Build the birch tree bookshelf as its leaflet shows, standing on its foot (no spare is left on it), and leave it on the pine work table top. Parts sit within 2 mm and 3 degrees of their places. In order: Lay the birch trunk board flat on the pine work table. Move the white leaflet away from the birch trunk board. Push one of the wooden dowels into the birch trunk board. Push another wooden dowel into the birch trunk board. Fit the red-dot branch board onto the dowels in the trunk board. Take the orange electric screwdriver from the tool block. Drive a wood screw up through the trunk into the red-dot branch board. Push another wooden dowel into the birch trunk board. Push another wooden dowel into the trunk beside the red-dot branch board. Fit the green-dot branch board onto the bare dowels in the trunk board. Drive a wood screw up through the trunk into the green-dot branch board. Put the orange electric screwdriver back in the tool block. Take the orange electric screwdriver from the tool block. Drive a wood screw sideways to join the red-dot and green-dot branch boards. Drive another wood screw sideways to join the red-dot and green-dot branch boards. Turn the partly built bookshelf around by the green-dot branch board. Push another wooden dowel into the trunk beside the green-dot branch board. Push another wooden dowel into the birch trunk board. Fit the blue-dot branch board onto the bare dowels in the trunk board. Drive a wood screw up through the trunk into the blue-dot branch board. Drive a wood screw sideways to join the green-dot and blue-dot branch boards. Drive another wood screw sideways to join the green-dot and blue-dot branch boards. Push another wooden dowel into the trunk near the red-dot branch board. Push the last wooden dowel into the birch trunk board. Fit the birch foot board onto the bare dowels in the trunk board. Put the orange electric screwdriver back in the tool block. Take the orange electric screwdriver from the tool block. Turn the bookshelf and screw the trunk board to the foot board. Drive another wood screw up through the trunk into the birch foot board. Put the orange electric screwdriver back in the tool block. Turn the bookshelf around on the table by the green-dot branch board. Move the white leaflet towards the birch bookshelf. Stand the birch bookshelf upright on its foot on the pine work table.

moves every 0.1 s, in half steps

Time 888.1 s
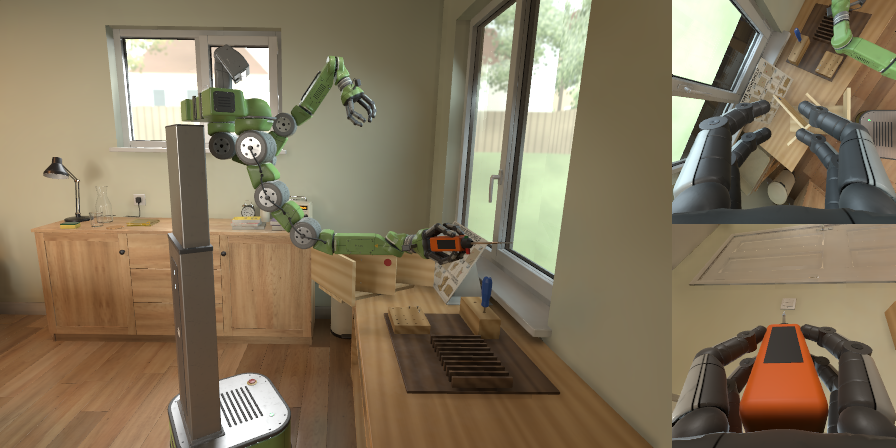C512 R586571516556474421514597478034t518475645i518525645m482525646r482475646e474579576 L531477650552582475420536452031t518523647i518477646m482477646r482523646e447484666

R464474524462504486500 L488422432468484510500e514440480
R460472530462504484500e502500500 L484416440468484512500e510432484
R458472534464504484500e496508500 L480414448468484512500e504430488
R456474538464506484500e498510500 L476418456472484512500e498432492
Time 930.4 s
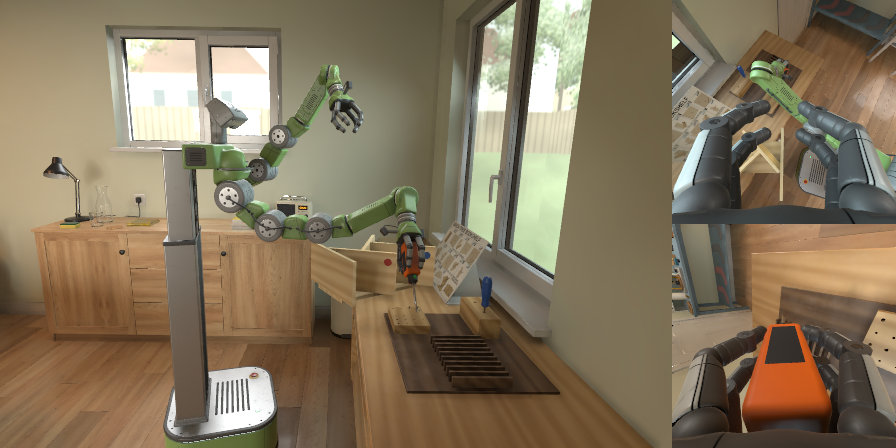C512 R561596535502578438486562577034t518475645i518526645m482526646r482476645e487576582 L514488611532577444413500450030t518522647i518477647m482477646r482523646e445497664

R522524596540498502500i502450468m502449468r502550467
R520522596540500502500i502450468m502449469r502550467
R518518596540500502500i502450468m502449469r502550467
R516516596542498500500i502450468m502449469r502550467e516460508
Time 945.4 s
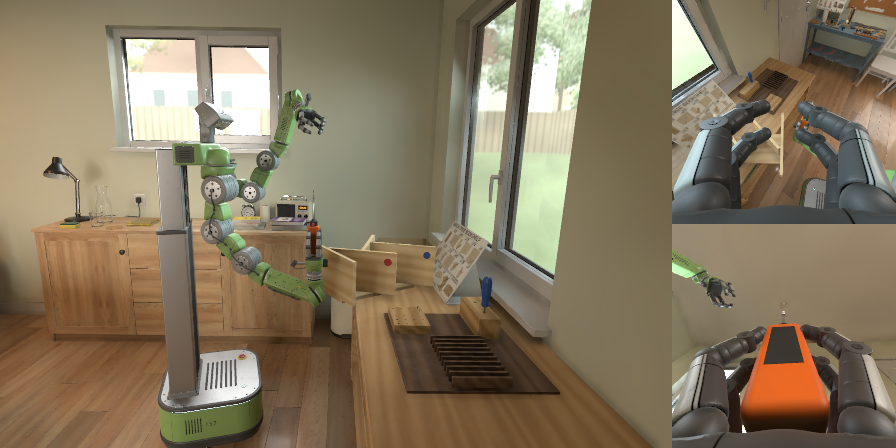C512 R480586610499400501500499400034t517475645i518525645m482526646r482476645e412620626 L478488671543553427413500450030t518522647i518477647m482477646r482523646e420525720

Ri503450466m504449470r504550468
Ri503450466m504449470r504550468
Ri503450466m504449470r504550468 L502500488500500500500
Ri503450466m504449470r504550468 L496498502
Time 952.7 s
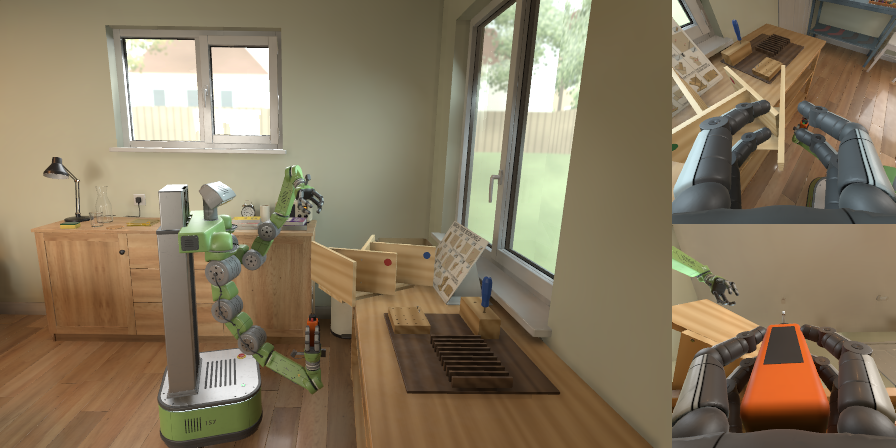C512 R480684610499400501499499400034t517474645i518525645m482526646r482476645e415709626 L478575671543553427414500450030t518522647i518477647m482477646r482523646e419611721

R498534502i503450466m504449470r504550468e502538500 L496536502e500538500
R498534500i503450466m504449470r504550468e502538500 L496538500e500538500
R498538500i503450466m504449470r504550468e502538500 L496540500e502542500
R498536500i503450466m504449470r504550468e502538500 L498538502e502540500
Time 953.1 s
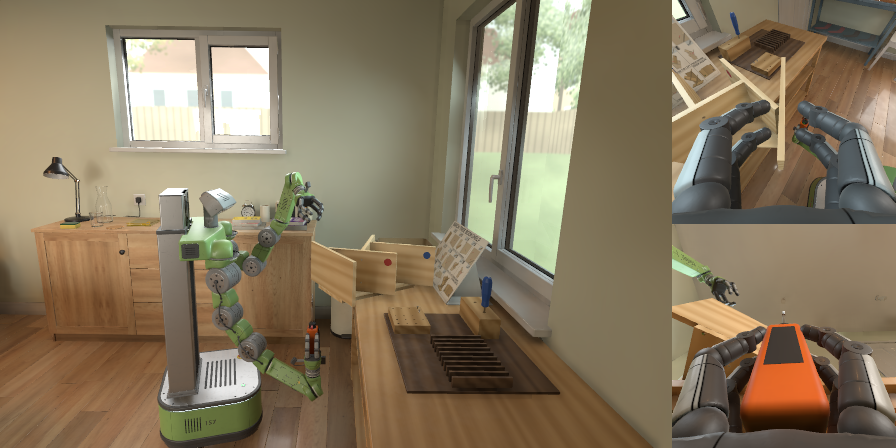C512 R480692610499400501499499400034t517475645i518525645m482526646r482476645e415717626 L478583671543553427414500450030t518522647i518477647m482477646r482523646e419620721

R500534502i503450466m504449470r504550468e500538500 L498536502e502538500
R500534502i503450466m504449470r504550468e500538500 L498536502e502538500
R498536502i503450466m504449470r504550468e500538500 L496538502e502540500
R498534500i503450466m504449470r504550468e500538500 L496536502e500538500
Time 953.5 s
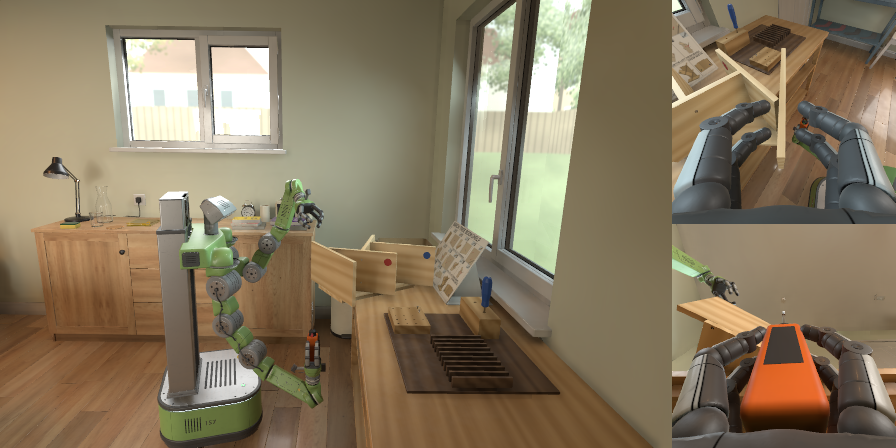C512 R480700610500400501499499400034t517475645i518525645m482526646r482476645e415725626 L478591671543553427413500450030t518522647i518477647m482477646r482523646e419628721

R498534500i503450466m504449470r504550468e500538500 L496536502e500538500
R498534500i503450466m504449470r504550468e502538500 L498538502e502540500
R498534500i503450466m504449470r504550468e500536500 L498538502e502538500
R500532502i503450466m504449470r504550468e500536500 L498534502e502536500
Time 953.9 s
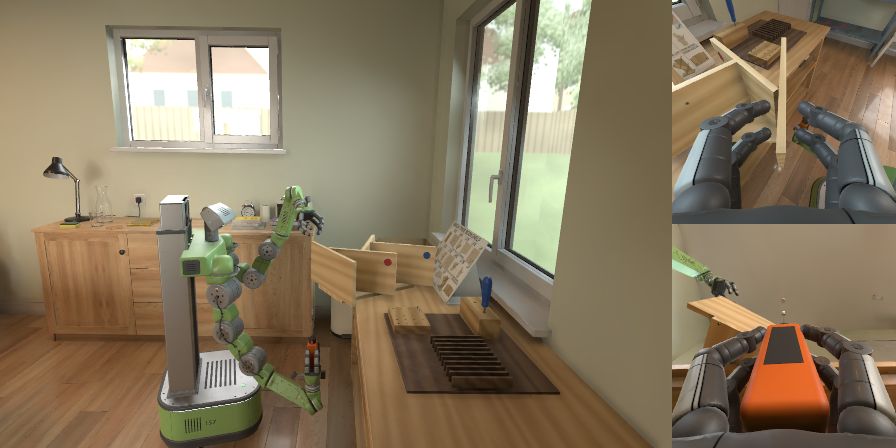C512 R480707610499400501499499400034t517475645i518525645m482526646r482476645e415733626 L478598671543553427414500450030t518522647i518477647m482477646r482523646e419636721

R500528502i503450466m504449470r504550468e498536500 L496530502e502532500
R498518500i503450466m504449470r504550468e496532502 L496520502e500524502
R498508500t500536482i503450466m504449470r504550468e496518502 L498510502e500512502
Ri503450466m504449470r504550468e500504500
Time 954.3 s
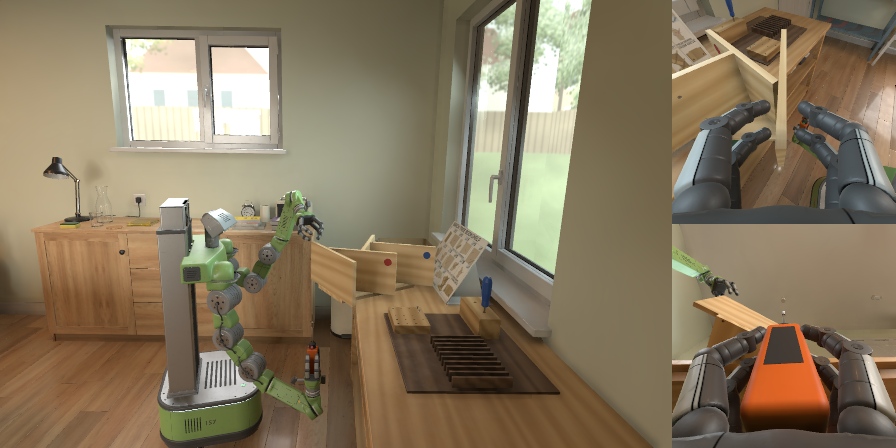C512 R480713610499400501499499400034t517475645i518525645m482526646r482476645e415740626 L478604671543553427413500450030t518522647i518477647m482477646r482523646e419641722

Ri503450466m504449470r504550468
Ri503450466m504449470r504550468e500500500 Le502504500
Ri503450466m504449470r504550468 L496500500
Ri503450466m504449470r504550468
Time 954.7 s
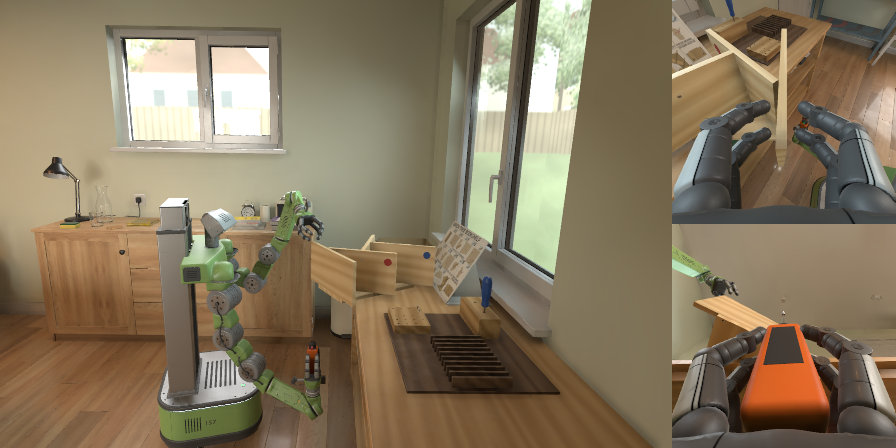C512 R480713610500400501499499400034t517474645i518525645m482526646r482476645e415740626 L478604671543553427414500450030t518522647i518477647m482477646r482523646e419641721

R510494506i503450466m504449470r503550468 L498504498
R530490514i503450466m504449470r503550468 L502512496
R542488534502500500500i503450466m504449470r503550468 L506520492
R540488560i503450466m504449470r503550468 L506526490
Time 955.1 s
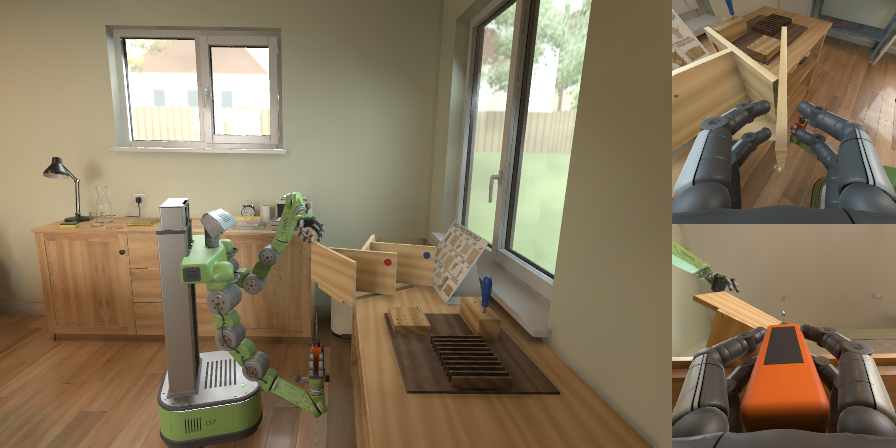C512 R486712613499400500499500400034t517474645i518525645m482526646r482476645e420738627 L479607670543553427414500450030t518522647i518477647m482477646r482523646e420643721

R528488584i503450466m504449470r503550468 L504526490
R512490600i503450466m504449470r503550468 L504524492
R500494610i503450466m504449470r503550468 L502522492
R496496612i503450466m504449470r503550468 L502522492
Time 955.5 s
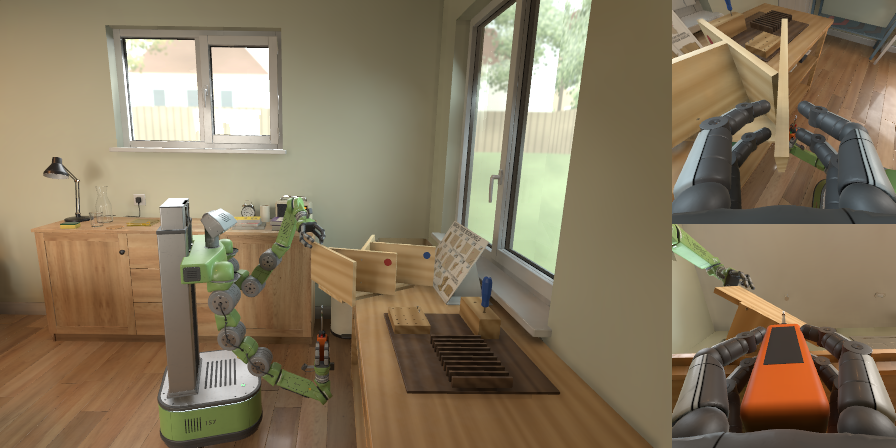C512 R489711633500400499499501400034t517474645i518525645m482526646r482476645e422737634 L480612668543553427414500450030t518522647i518477647m482477646r482523646e420648719

R496498604500498500500i503450466m504449470r503550468 L502522492
R496502592i503450466m504449470r503550468 L502518494
R496504570i503450466m504449470r503550468 L502514494
R498500542i503450466m503449470r503550468 L500510496t500499500
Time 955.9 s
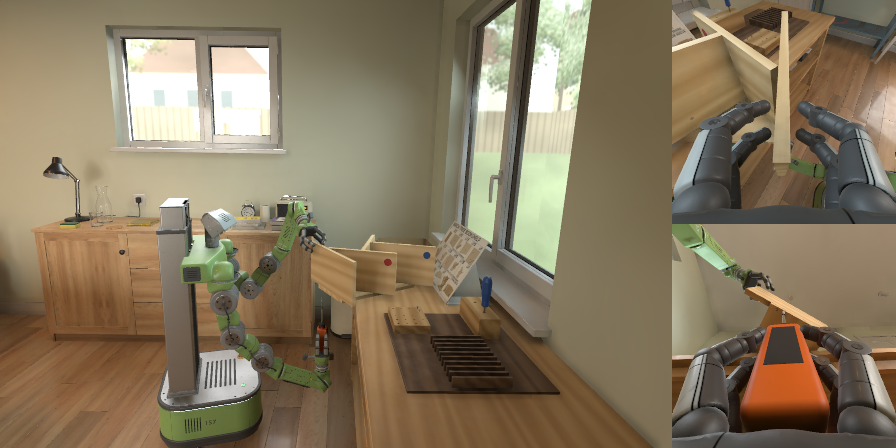C512 R488712652500400498500502400034t517474645i518525645m482526646r482476645e423737641 L481616666543553427414500450030t518522647i518477647m482477646r482523646e421652718

R498494520i503450466m503449470r503550468 Lt500495500i500505500m500505500r500496500
R498490508500500500500i503450466m503449470r503550468
Ri503450466m503449470r503550468 L498500502t500495500r500496500
Ri503450466m503449470r503550468 Lt500495500i500505500m500505500r500496500
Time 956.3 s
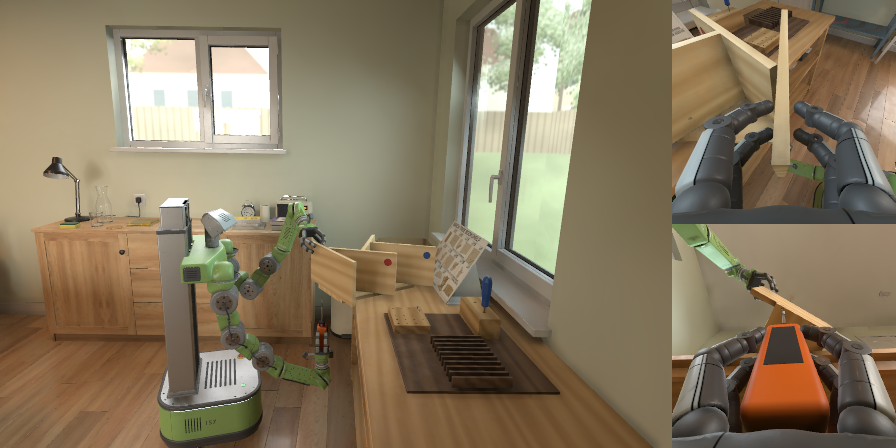C512 R488711655500400498500502400034t517474645i518525645m482526646r482476645e423736642 L481617666543553427413500450021t518518647i518481647m482481646r482519646e421653718

Ri503450466m503449470r503550468 Lt500495500i500505500m500505500r500496500
Ri503450466m503449470r503550468 Lt500495500i500505500m500505500r500496500
Ri503450466m503449470r503550468 Lt500495500i500505500m500505500r500496500
Ri503450466m503449470r503550468 Lt500499500i500500499m500499500r500496500
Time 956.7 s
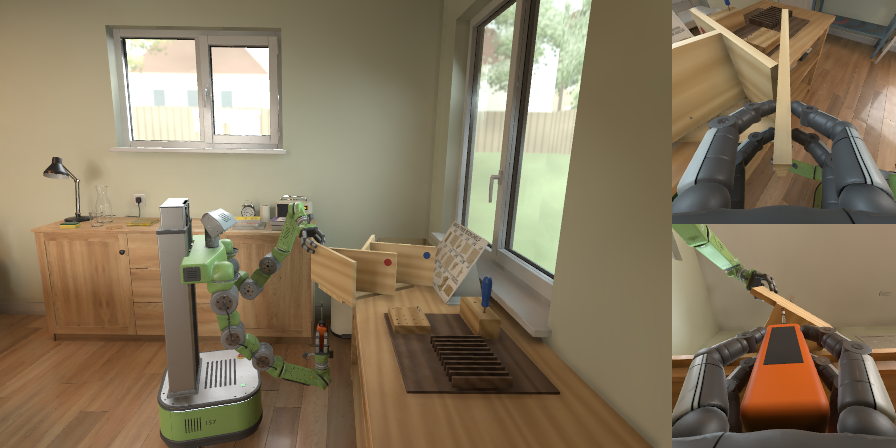C512 R488711655500400498500502400034t517474645i518525645m482526646r482476645e423736642 L481617666543553427414500450012t518513647i518485647m482485647r482514646e421653718

Ri503450466m503449470r503550468 Li500500499r500496500
Ri503450466m503449470r503550468 Lt500500499m500499499r500495500
Ri503450466m503449470r503550468 Lt500497499i500503499m500504499r500499499
Ri503450466m503449470r503550468 Lt500482492i500525489m500526489r500478489
Ri503450466m503449470r503550468 Lt500469482i500542474m500543473r500461473
Ri503450466m503449470r503550468 Lt500463474i500549462m500550461r500453461
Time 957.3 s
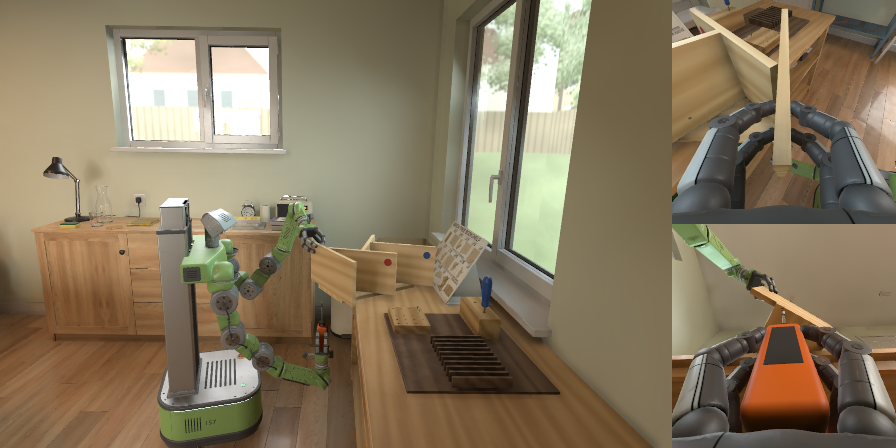C512 R488711655500400498500502400034t517474645i518525645m482526646r482476645e423736642 L482617666543553427413500450008t518510646i518486646m482487646r482511645e421653718

Ri503450466m503449470r503550468
R500496500i503450466m503449470r503550468 L498496500m500548462
Ri503450466m503449470r503550468 Lr500455463
Ri503450466m503449470r503550468
R500498500i503450466m503449470r503550468
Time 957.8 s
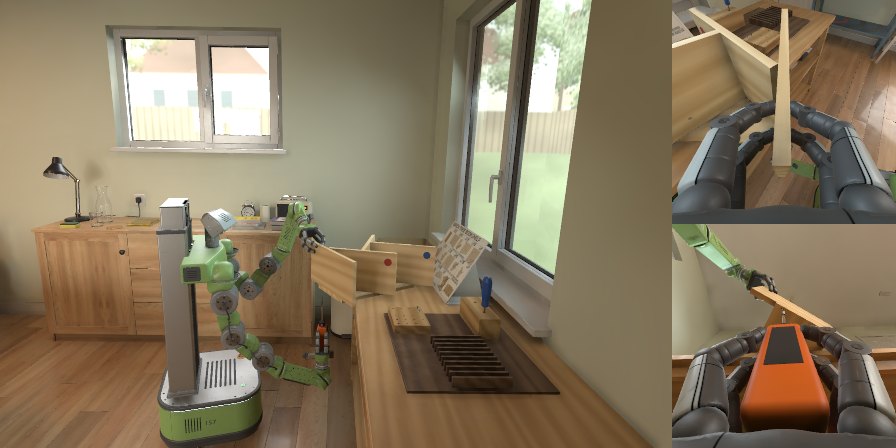C512 R489711655500400498500502400034t517474645i518525645m482526646r482476645e423736642 L482617666543553427414500450008t518510646i518486646m482487646r482510645e421653718

Ri503450466m503449470r503550468e504490502
Ri503450466m503449470r503550468
Ri503450466m503449470r503550468
R498494500i503450466m503449470r503550468
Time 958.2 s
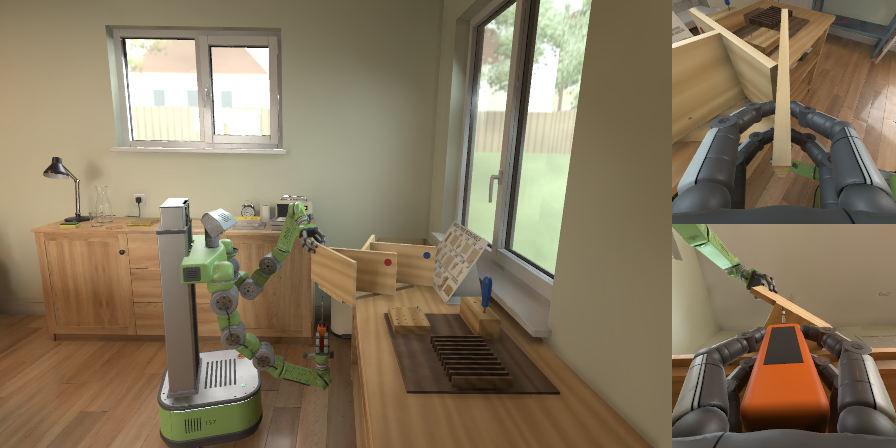C512 R489711655500400498500502400034t517474645i518525645m482526646r482476645e423736642 L482617666543553427414500450008t518510646i518486646m482487646r482510645e421653718

R498490502i503450466m503449470r503550468
R498486502i503450466m503449470r503550468
R500482502498500500500i503450466m503449470r503550468
R500478502i503450466m503449470r503550468
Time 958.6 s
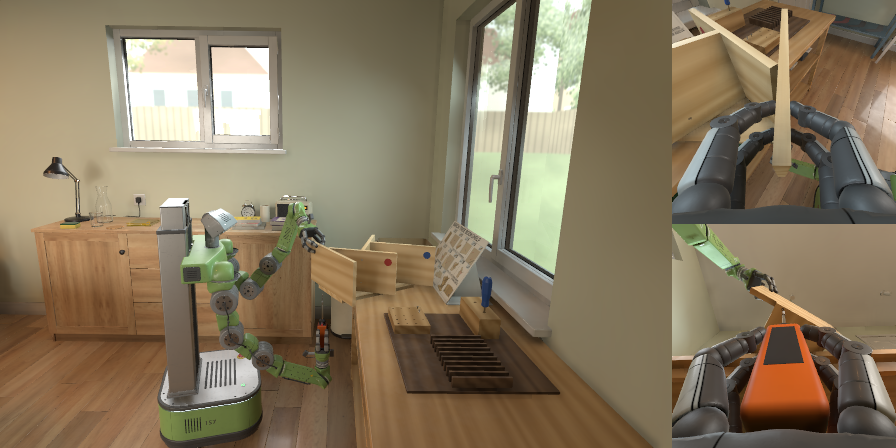C512 R489709655500400499500501400034t517474645i518525645m482526646r482476645e423735642 L482617666543553427414500450008t518510646i518486646m482487646r482510645e421653718

R498478502i503450466m503449470r503550468
R498480502i503450466m503449470r503550468
R500482500i503450466m503449470r503550468
R498484500i503450466m503449470r503550468
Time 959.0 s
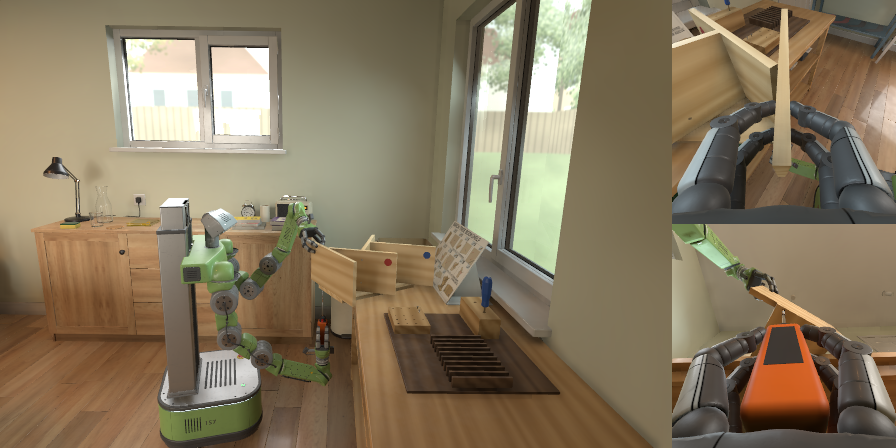C512 R489706655500400499500501400034t517474645i518525645m482526646r482476645e421734641 L482617666543553427414500450008t518510646i518486646m482487646r482510645e421653718

R498486500i503450466m503449470r503550468
R498486500i503450466m503449470r503550468
R498488502i503450466m503449470r503550468
R498486500i503450466m503449470r503550468
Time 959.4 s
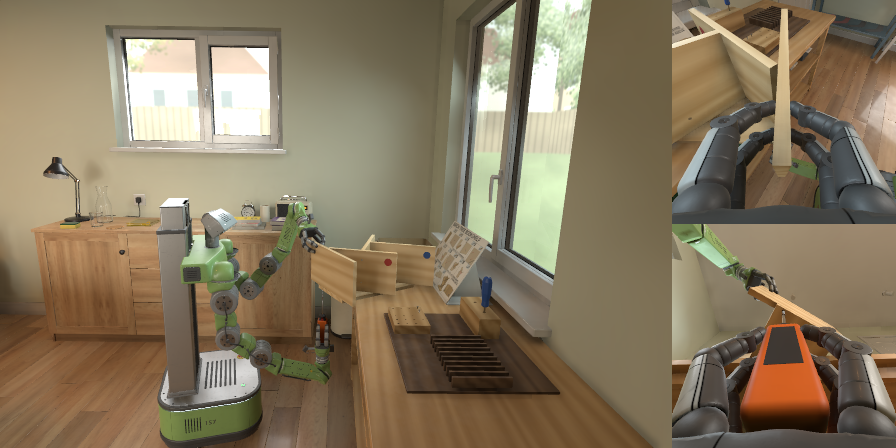C512 R489703655500400499500501400034t517474645i518525645m482526646r482476645e421733641 L482617666543553427414500450008t518510646i518486646m482487646r482510645e421653718

R498486500i503450466m503449471r503550469
R498488500i503450466m503449471r503550469
R498490502i503450466m503449470r503550468
R498490502i503450466m503449470r503550468
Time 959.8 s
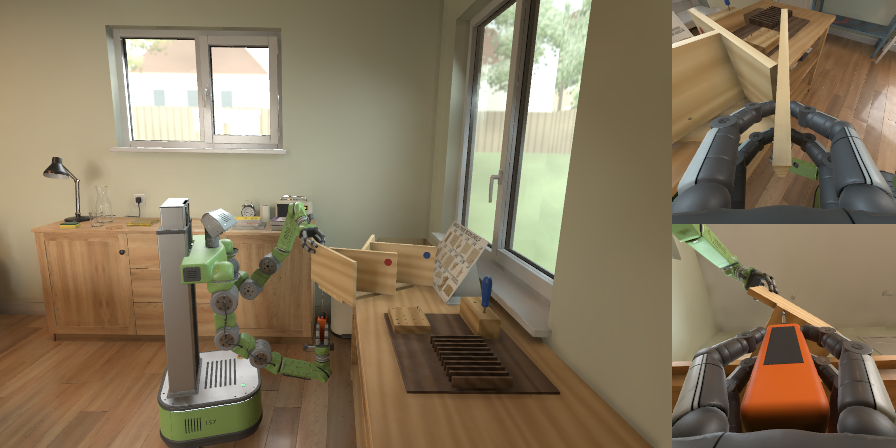C512 R489702655500400499500501400034t517474645i518525645m482526646r482476645e420732641 L482617666543553427414500450008t518510646i518486646m482487646r482510645e421653718

R498490500i503450466m503449470r503550468
R500492500i503450466m503449470r503550468
R500494500i503450466m503449470r503550468
Ri503450466m503449471r503550469 Li500548462m500548461r500455464
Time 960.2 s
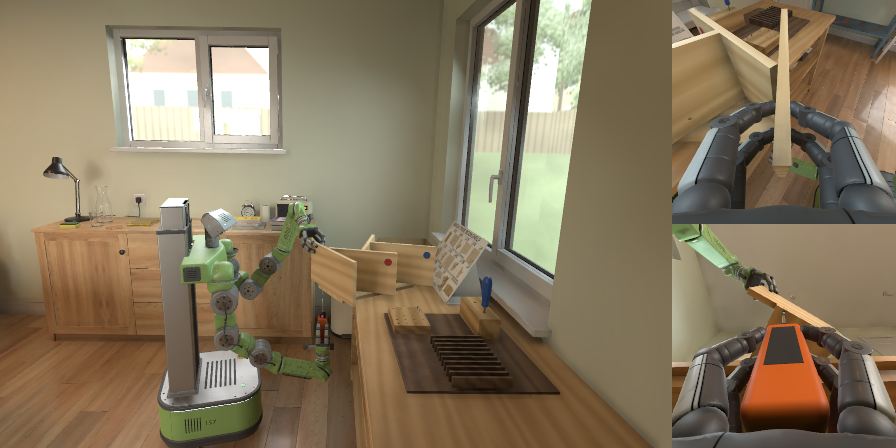C512 R489701655500400499500501400034t517474645i518525645m482526646r482476645e420732641 L482617666543553427414500450008t518510646i518486646m482487646r482510645e421653718

Ri503450466m503449471r503550469
Ri503450466m503449470r503550468
Ri503450466m503449470r503550468 L498498502
R498492500i503450466m503449470r503550468 L498502502
R498490500i503450466m503449471r503550469 L498506502
R498488500i502450466m503449471r503550469 L498510502
